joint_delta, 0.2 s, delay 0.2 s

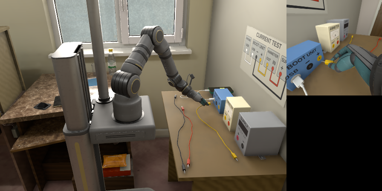R joints -52 45 -9 111 101 -53 32, 487 165 52, 74 9 -67, 14 -99 2, 0, tips 13 30 103, 14 48 104, 6 38 52. Torso joints 573. Base. Camera 78 -905 693, 5 88 -47, 100 -7 -3

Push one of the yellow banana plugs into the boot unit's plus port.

R539583525362622424447499t503520491i503480490m500500500 B500500500
